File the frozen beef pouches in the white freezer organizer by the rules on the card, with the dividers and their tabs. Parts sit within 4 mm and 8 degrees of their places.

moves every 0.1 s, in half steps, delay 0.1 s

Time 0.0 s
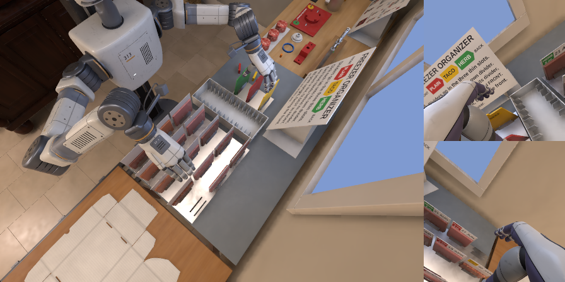C569 R473642289500600500579500438096t515488623i521606624m504606625r487607622l472604602e384636288 L546667377500600500421500562096t515512623i521394624m504394625r487393622l472396602e531660465

hold
R500496500 L500496500
R500484500e500486500 L500486500e500486500
R500468500e500468500 L500470500e500468500
R500454500e500454500 L500454500e500454500
R498444501e503448501 L498442501e501448497
R498442501e503448501 L500442500e501448497
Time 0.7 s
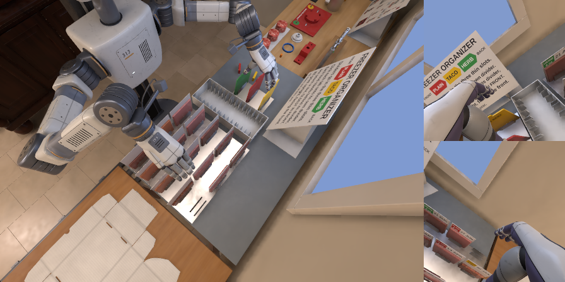C569 R474637289500600500579500438096t515488623i521606624m504606625r487607622l472604602e385631288 L546662377500600500421500562096t515512623i521394624m504394625r487393622l472396602e531655465

R500444500e501448502 L500444500e501448497
R502454499e500454500 L500454500e500454500
R502454499e500454500 L500454500e500454500
R500456500e500454500 L500456500e500454500
R500458500e498456501 L500456500e500456500
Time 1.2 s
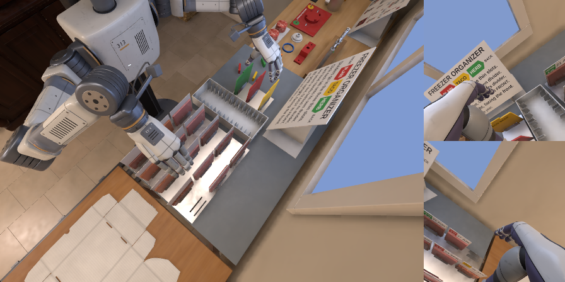C569 R474624289500600500579500438096t515488623i521606624m504606625r487607622l472604602e385619288 L546649377500600500421500562096t515512623i521394624m504394625r487393622l472396602e531643464

R500462500e500460500 L500460500e500460500
R500460500e500460500 L500460500e500460500
R500460500e499460498 L500460500e500460500
R500466500e496460497 L500466500e500460504
R500478500e496472497 L500478500e500470504
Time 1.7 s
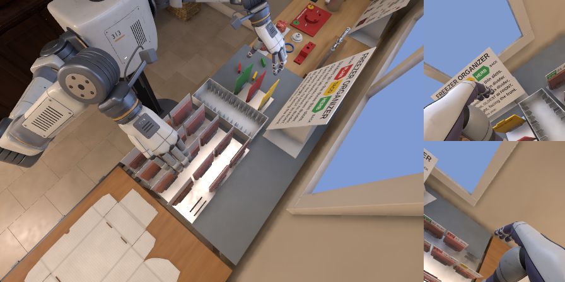C569 R474614289500600500579500438096t515488623i521606624m504606625r487607622l472604602e385609289 L546639377500600500421500562096t515512623i521394624m504394625r487393622l472396602e531633464

hold
hold
hold
hold
hold
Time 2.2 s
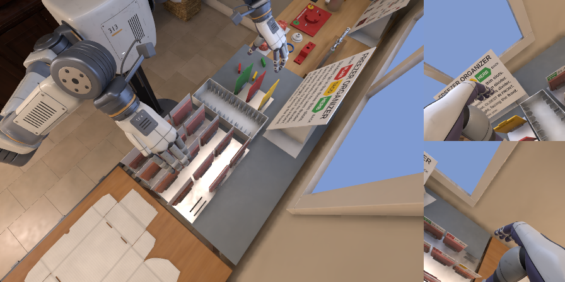C569 R474611289500600500579500438096t515488623i521606624m504606625r487607622l472604602e385606288 L546637377500600500421500562096t515512623i521394624m504394625r487393622l472396602e531630465

R498498501
B500494503
B500484509
B499471516
B499459522
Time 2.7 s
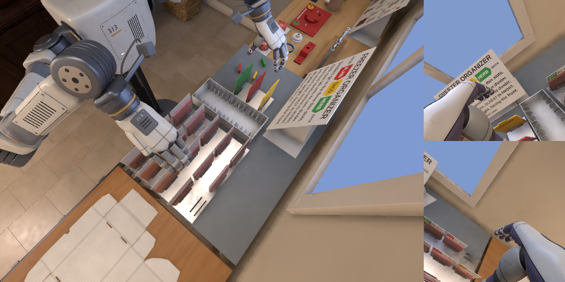C569 R474611289500600500579500439096t515488623i521606624m504606625r487607622l472604602e384606286 L545637377500600500421500561096t515512623i521394624m504394625r487393622l472396602e529629464

B499449526
B497442530
B495436534
B493434536
B491432537
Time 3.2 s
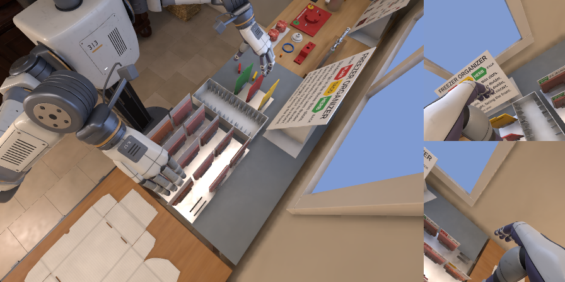C569 R470611276500600500585500447096t515488623i521606624m504606625r487607622l472604602e381605265 L532637371500600500415500553096t515512623i521394624m504394625r487393622l472396602e508630456

B490433537
B489436535
B489443532
B489451527
B489460522
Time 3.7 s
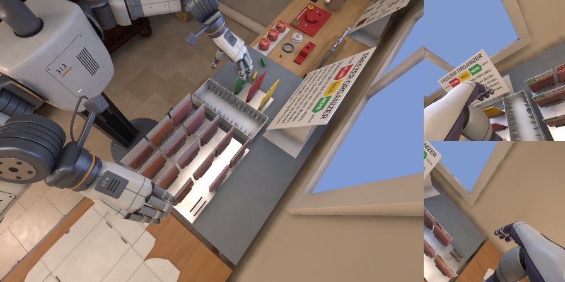C569 R463611261500600500591500458096t515488623i521606624m504606625r487607622l472604602e377605240 L513636364500600500409500542096t515512623i521394624m504394625r487393622l472396602e478629446

B491470517
B495482511
B498493504
hold
hold
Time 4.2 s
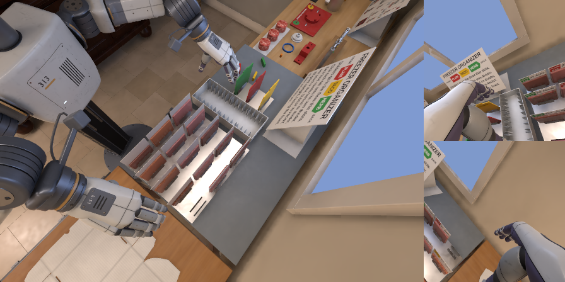C569 R460611256500600500593500463096t515488623i521606624m504606625r487607622l472604602e376605230 L504636361500600500407500537096t515512623i521394624m504394625r487393622l472396602e465629441

hold
hold
hold
hold
hold
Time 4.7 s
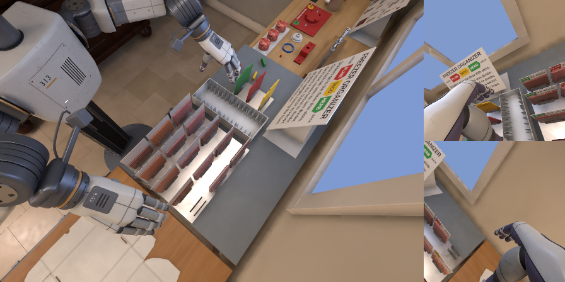C569 R460611257500600500593500463096t515488623i521606624m504606625r487607622l472604602e376605230 L505636361500600500407500537096t515512623i521394624m504394625r487393622l472396602e466629441

hold
hold
hold
hold
Lr500502501
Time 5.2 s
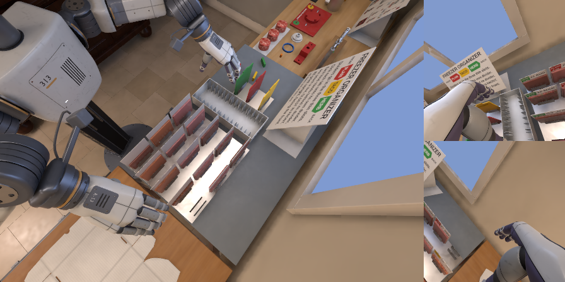C569 R461611257500600500593500463096t515488623i521606624m504606625r487607622l472604602e376606230 L505637362500600500407500537096t515512623i521394624m504394625r487393622l472396602e465629441

Li501500500m501500500r500525500l501510505
Li502500500m502500500r501555484l504540505
Li502500500r502558458l507562483
Lr502535448l506550456
Lr501511464l503521457
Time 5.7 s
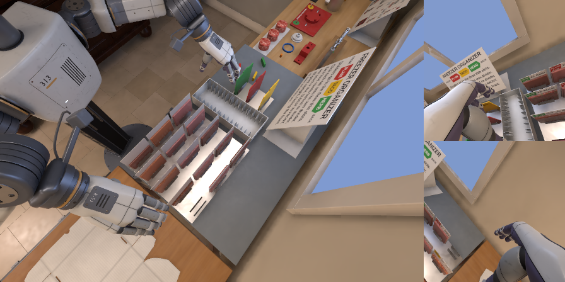C569 R461611257500600500593500463096t515488623i521606624m504606625r487607622l472604602e376606230 L505637362500600500407500537096t515512623i523395624m506394625r489449603l476440605e465629441

Ll500501478
Lr500500496l500499495
R496500497 L497500504t500494501i500509501m500507500l500499496
R481500490 L489504517498506496500t500488501i500515501m500512500
R462500479 L476510535495512496500t500487501i501513500m500512500
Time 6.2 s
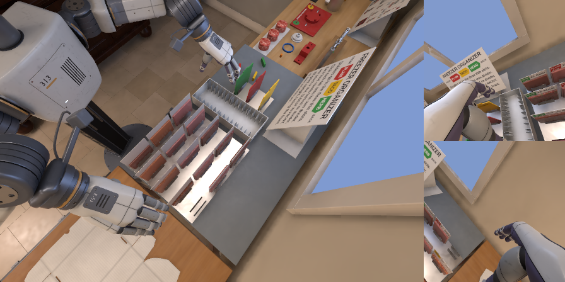C569 R461611257500600500593500463096t515488623i521606624m504606625r487607622l472604602e376606230 L505637362500600500407500537096t515511623i523398625m506396625r490460567l478461562e465629441

R434500464 L456516563491520491500t500488500i501511500m500512500
R412498451 L442520584487526489500t500487500i500512500m500512500
R398498443 L434524598486530487500t500487500i500512500m500512500
R395498442 L432526599486532487500t500488500i500512500m500512500
R397500441 L433526600486532487500t500490500i500512500m500512500
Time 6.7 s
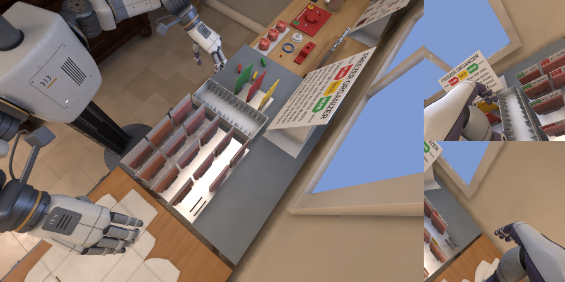C569 R445611248500600500593500463096t515488623i521606624m504606625r487607622l472604602e361609225 L495641376507599492415510551056t515489624i524420625m506417625r490460566l478461560e452634464

R400500442 L434526598487532489500t500491500i500512500m500512500
R406500445 L434526595487532489500t500491500i500511500m500512500
R414500452 L436524594487530489500t500490500i500505500m500505500e302384574
R437500465 L439522595486528487500t500491500i500503500m500505500e315414542
R460500476 L442522596486528487500t500496500m500504500e335468525
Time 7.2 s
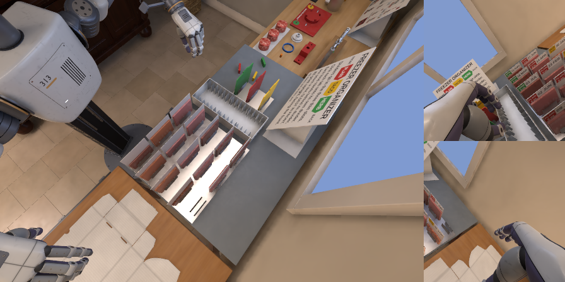C569 R422611235500600500593500463096t515488623i521606624m504606625r487607622l472604602e338615223 L479647398514597480433524570023t515474625i524437626m506434625r490460566l478461560e410616493

R483500489 L447524593486528487500t500498499i500503499m500502499e361512514
L450524587486526489500t501488496i499507498m500507497r500500498l501500498e385542508
L462518565489520492500t500499500i500499500m500501500r501500500l501500500
L473512543493514495500i500497501
L486508521496508497500r500500501
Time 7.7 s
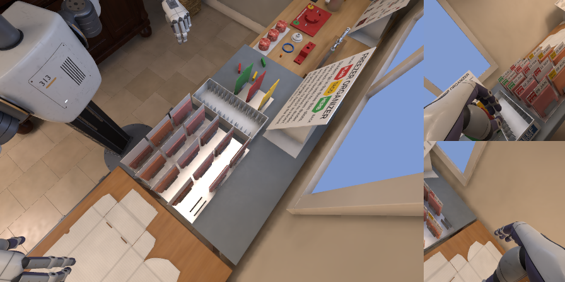C569 R416611232500600500593500463096t515488623i521606624m504606625r487607622l472604602e333616223 L467652418518593467451538579007t516463623i523442624m506441624r490460565l479461559e378617496

hold
hold
hold
R500500500
L499504494503500501500
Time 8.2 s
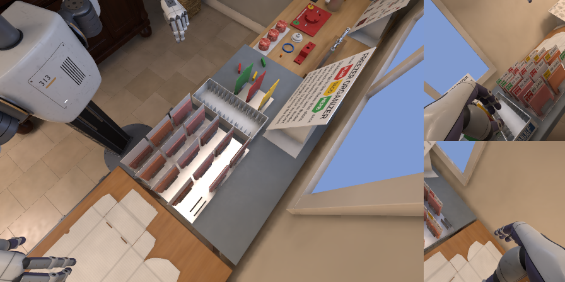C569 R416611231500600500593500463096t515488623i521606624m504606625r487607622l472604602e333616223 L465653421518592465454540580015t515468624i524438625m506439625r490460566l479461560e375619496

L500512478505496504500
L501524454511490508500
L502536429515482512500
L503544415518480513500
L508546412518480513500
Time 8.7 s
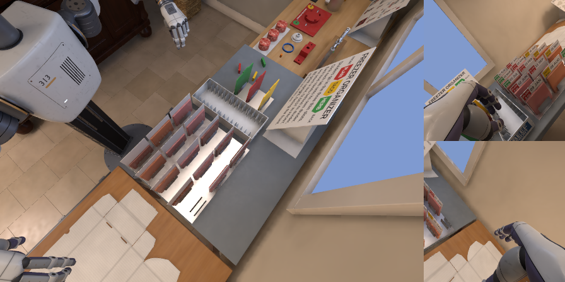C569 R416611231500600500593500463096t515488623i521606624m504606625r487607622l472604602e333616223 L465657414516595472448532579015t515468624i524438625m506439625r490460566l479461560e381613496

L517544417518482513500
L521544415516480514500
L524546408518478513500
L515550400517476511500
L500550392517476511500
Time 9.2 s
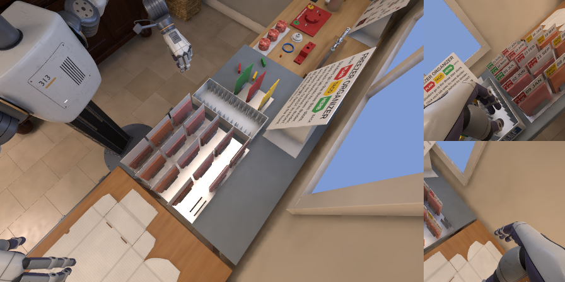C569 R416611231500600500593500463096t515488623i521606624m504606625r487607622l472604602e333616223 L468668394507599488433513573015t515468624i524438625m506439625r490460566l479461560e413617492

L484548391516478510500
L475540400513486507500
L475532418509492504500
L483522441
L493512465
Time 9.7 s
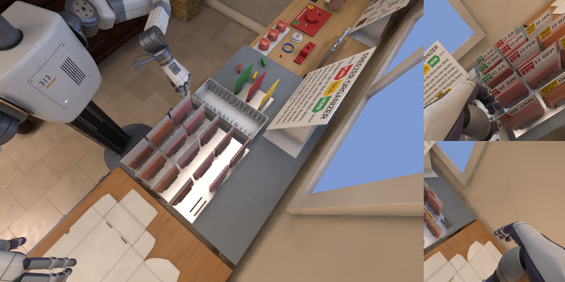C569 R417611231500600500593500463096t515488623i521606624m504606625r487607622l472604602e333616223 L465679370500600499423501564015t515468624i524438625m506439625r490460566l479461560e445647469

hold
hold
hold
hold
L500520500
L502540499t500495500i500505500m500505500
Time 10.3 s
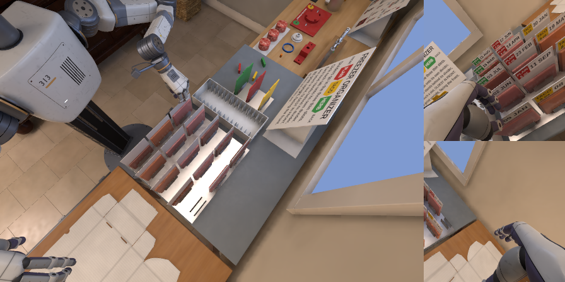C569 R416611231500600500593500463096t515488623i521606624m504606625r487607622l472604602e333616223 L464680366500600500423500563015t515468624i524438625m506439625r490460566l479461560e448651463

L502550499
L502542499t500495500i500506500m500505500
L500526500t500496500i500506500m500505500
Lt500496500i500506500m500505500
Lt500496500i500505500m500505500
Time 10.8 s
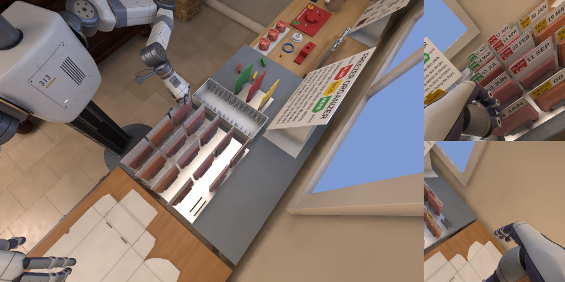C569 R416611231500600500593500463096t515488623i521606624m504606625r487607622l472604602e333616223 L465689366500600500423500563003t515462624i524445626m506445625r490460566l479461560e446654464

Lt500499499i500502499m500500499
Lt502482493i497509496m500507496r500500498l500500499
Lt504466482i495517491m499515490r500500497l500500497
Lt507456472i494520488m498519487r500500497
Li495521488m498518488r500500497l501500497
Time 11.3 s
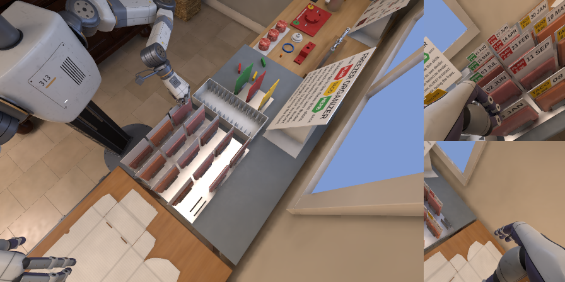C569 R416611231500600500593500463096t515488623i521606624m504606625r487607622l472604602e333616223 L464689366500600500423500563000t515460624i523449626m506449624r490460564l479460558e446654464

Lt507458473i494522488m498519488r500500497
Lr500500497l501499498
Li494523488r500500497l500500498
hold
Lr500499497l500500498
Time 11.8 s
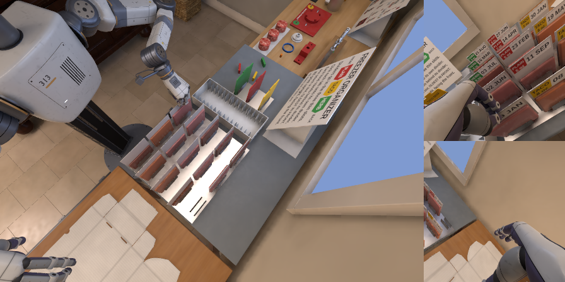C569 R416611231500600500593500463096t515488623i521606624m504606625r487607622l472604602e333616223 L465689366500600500423500563000t515459623i523449626m507449624r490460560l479460554e446654464

L500498500
L500494500
L500478500499500498500r499499499l500499499
L500460500498500496500
L501430502495500494500
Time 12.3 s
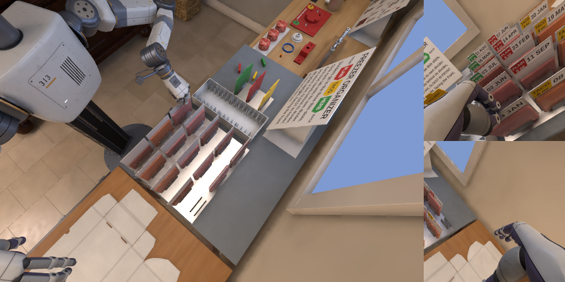C569 R417611231500600500593500463096t515488623i521606624m504606625r487607622l472604602e333616223 L465688366500600500423500563000t515459623i524449626m507449624r490459557l479460552e446654464

L505406509493500495500r500498499l500499499e512456510
L522408529493500495500
L543428552492500497500
L563458573492500502500
L573478584493500504500
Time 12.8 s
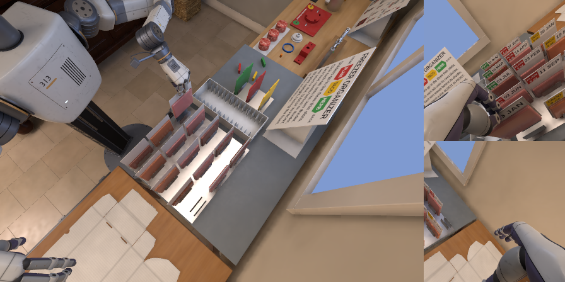C569 R416611231500600500593500463096t515488623i521606624m504606625r487607622l472604602e333616223 L468670370504600495423507563000t515459623i524449626m507449624r490457556l478458551e445644470

L577492586494500505500
L576494585494500505500
L570494578493500504500
L562494571495500503500
L546496555496500502500
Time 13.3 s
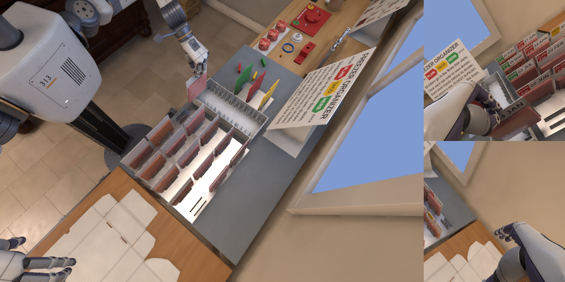C569 R417611231500600500593500463096t515488623i521606624m504606625r487607622l472604602e333616223 L486667390500599489423507563000t515459623i524449626m507449624r490457556l478458551e430632484

L530496536496500502500
L515498517
hold
hold
hold
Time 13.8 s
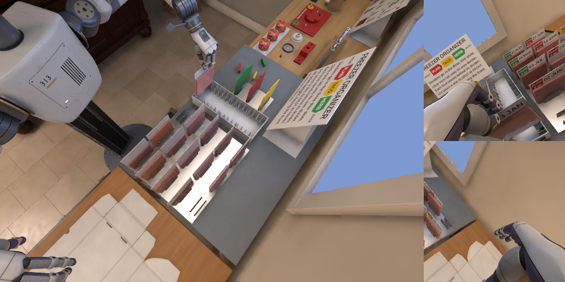C569 R417611231500600500593500463096t515488623i521606624m504606625r487607622l472604602e333616223 L493667398499599487423508563000t515459623i524449626m507449624r490457556l478458551e426629486

hold
L497510508500498500500
L497520515
L498528517
L502528512
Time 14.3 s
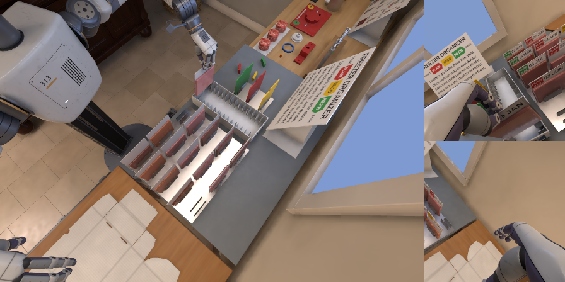C569 R417611231500600500593500463096t515488623i521606624m504606625r487607622l472604602e333616223 L493669399499599487422507562000t515459623i524449626m507449624r490457556l478458551e425628487

L506528511
L507528510
L506528508502498499500
L503528505
L501518502502500499500
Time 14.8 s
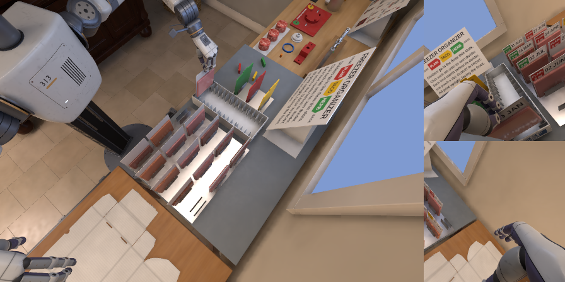C569 R417611231500600500593500463096t515488623i521606624m504606625r487607622l472604602e333616223 L494676402499599487422507562000t515459623i524449626m507449624r490457556l478458551e424627488

L500506500
hold
hold
L491516491509500491500
L484534481515500485500
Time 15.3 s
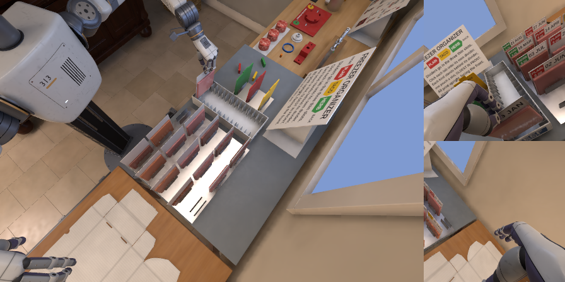C569 R417611231500600500593500463096t515488623i521606624m504606625r487607622l472604602e333616223 L494678402500599488422507562000t515459623i524449626m507449624r490457556l478458551e424628488

L480548479517500485500
L486544482512500489500
L493536490
L495528496t505468483i495517491m498516491
L502514499t501488496i498506498m499506498
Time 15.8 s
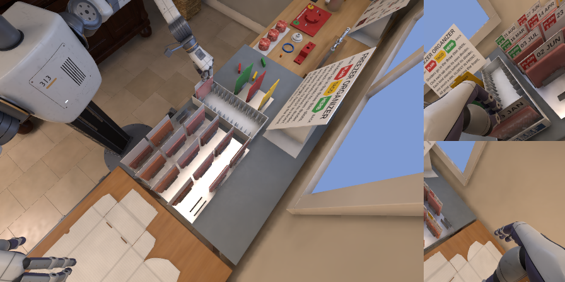C569 R417611231500600500593500463096t515488623i521606624m504606625r487607622l472604602e333616223 L491688398509600498423508563000t515459623i524449626m507449624r490457556l478458551e426632486

L504504498t500501500i500499500m500499500
Lt500503500i500497500m501497500
Lt500504499i500495499m501495499
Lt500508500i501487500m500490500r500502503l501502502
Li500491500m499493501r500502506l500501502
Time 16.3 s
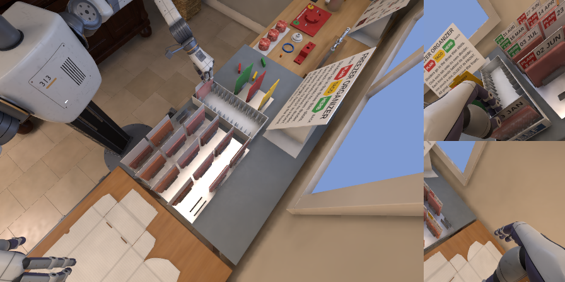C569 R417611231500600500593500463096t515488623i521606624m504606625r487607622l472604602e333616223 L491689398509600498423508563004t515463623i524444625m507444624r490457556l478458551e427633486

Li500496500r500502506l501502505
Lt500500501r500500502l500501504
L500488500i500501500r500500502
L500470500t500499500r500501503l500500502
L499444489
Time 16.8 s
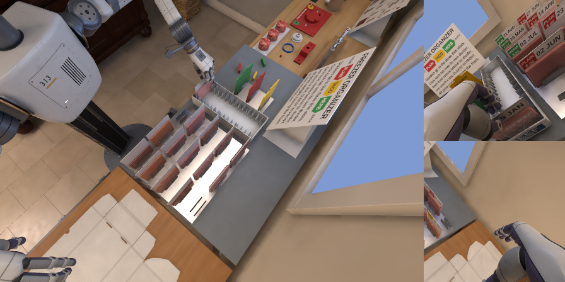C569 R416611231500600500593500463096t515488623i521606624m504606625r487607622l472604602e333616223 L491688398509600498423508563015t515468625i524438625m506438626r490459563l478461556e427633486

L493424470r500500502l501500502
L488428438501500502500r500499502
L483456407502500504500e575554441
L479486387502500504500l500500501
L477500379500500504500
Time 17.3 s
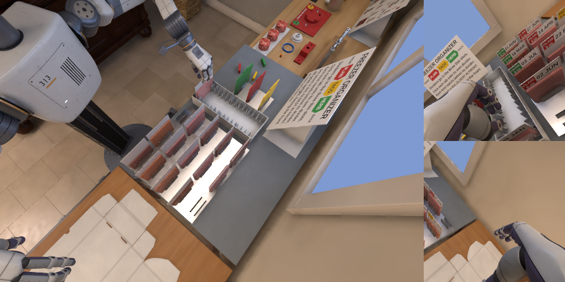C569 R416611231500600500593500463096t515488623i521606624m504606625r487607622l472604602e333616223 L489675386507600499422507563015t515468624i524438625m506438626r490459566l479461559e434638481

L477500377500500504500
L477500377502500504500
L477500377502500504500
L477500377502500504500
L477500379500502504500e553520376
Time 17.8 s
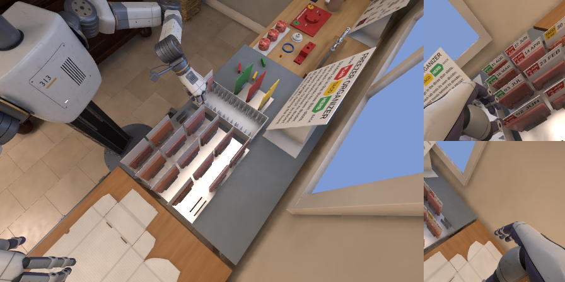C569 R416611231500600500593500463096t515488623i521606624m504606625r487607622l472604602e333616223 L483675357504600499422504563015t515468624i524438625m506438626r490459566l479461559e454652455

L476500380500502504500e544512376
L476502380e535508376
L475506378502500504500
L478512383
L480522393
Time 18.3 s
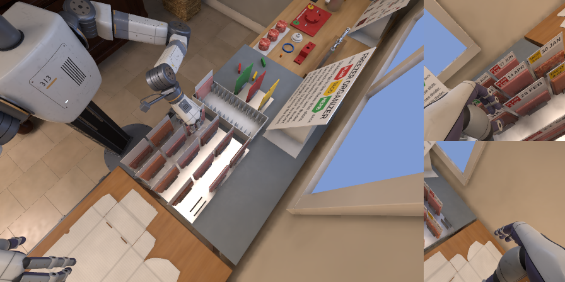C569 R416611231500600500593500463096t515488623i521606624m504606625r487607622l472604602e333616223 L478676328500600501423500563015t515468624i524438625m506438626r490459566l479461559e464656425

L483526414498500501500
L487524441
L492516468
L497508486
hold
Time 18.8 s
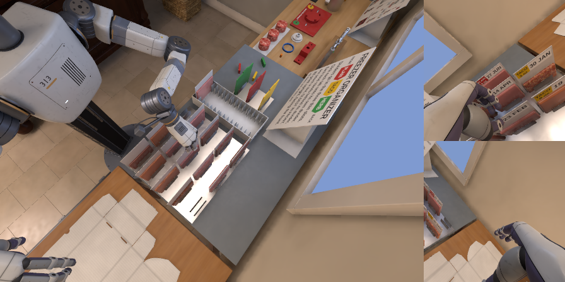C569 R416611231500600500593500463096t515488623i521606624m504606625r487607622l472604602e333616223 L475680312500600500423500563015t515468624i524438625m506438626r490459566l479461559e464658407

hold
hold
L503520501
L503538501t500496500i500505500m500505500
L504548500
L504540500t500496500i500506500m500506500
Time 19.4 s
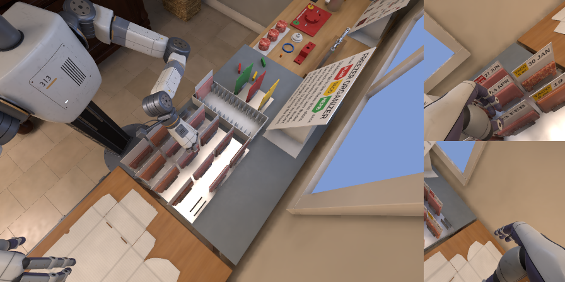C569 R416611231500600500593500463096t515488623i521606624m504606625r487607622l472604602e333616223 L475685311500600500423500563010t515466624i524440626m506441626r490459566l479461559e463660407

L503526501t500496500i500506500m500506500
Lt500496500i500506500m500506500
Lt500496500i500505499
Lt500499500i499502499m500501499
Lt502483493i497508496m499508495r500500498l500500499
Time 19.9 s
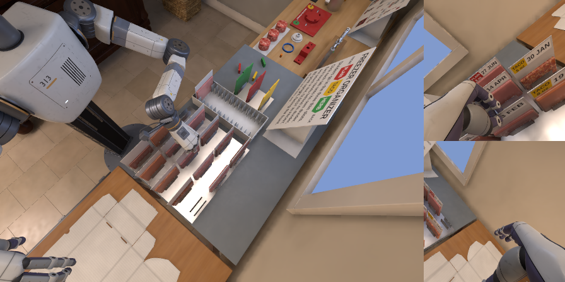C569 R416611231500600500593500463096t515488623i521606624m504606625r487607622l472604602e333616223 L475689312500600500423500563000t515462625i524448626m506448626r490459566l479461559e462663408

Lt504467483i496516493m499516490r500500497l500500497
Lt506458473i495521489m498521486r500500497l501500497
Lr500500497
Lm499521486r500500497l501499498
Li494522488r500500497l501499498
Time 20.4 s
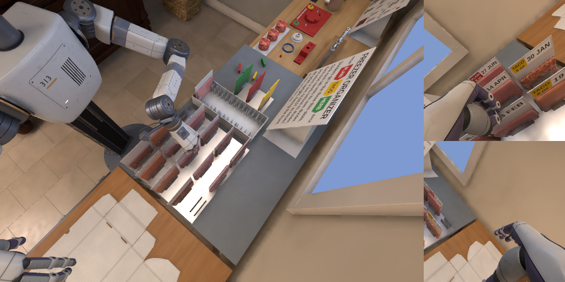C569 R416611231500600500593500463096t515488623i521606624m504606625r487607622l472604602e333616223 L475689311500600500423500563000t515459623i523449625m506449625r490459562l479461556e462663408

Lr500500497l500500498
Lm498521486r500500497l500500498
L500498500
L500486500r500499498l500499498e505486497
L500466500
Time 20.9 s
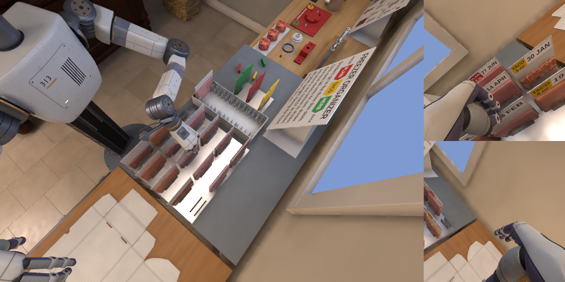C569 R416611231500600500593500463096t515488623i521606624m504606625r487607622l472604602e333616223 L475689311500600500423500563000t515459623i523449625m506449625r490460558l479460553e462663408

L500434500499500498500
L497402499498500496500r499499498l500499499
L497378499497500495500
L498372501
L499372503496500497500e520432483
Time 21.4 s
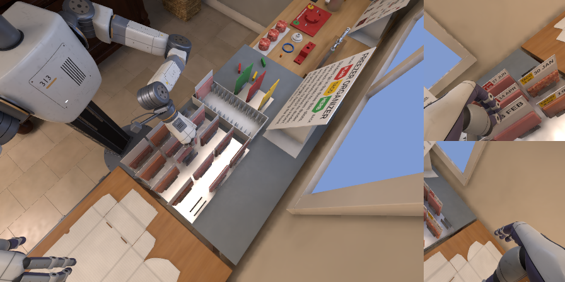C569 R416611231500600500593500463096t515488623i521606624m504606625r487607622l472604602e333616223 L475670311503600498423503563000t515459623i523449625m506449625r490458556l478458551e465655405

L500372504496500497500
L506384524495500496500
L515406555496500497500
L524440589496500500500
L530476610496500502500
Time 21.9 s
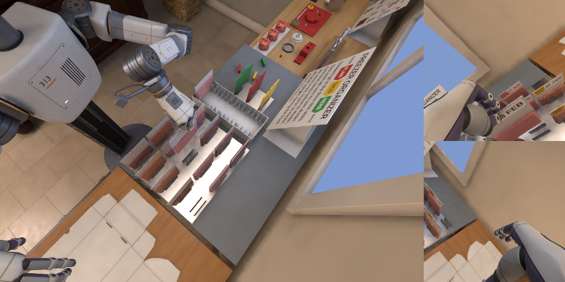C569 R416611231500600500593500463096t515488623i521606624m504606625r487607622l472604602e333616223 L477643318505600495423507563000t515459623i523449625m506449625r490458556l478458551e469640405

L533506620497500504500
L534518622497500504500
L531520621497500504500e471524630
L531520621496500502500e461516629
L531520621497500504500e452514629
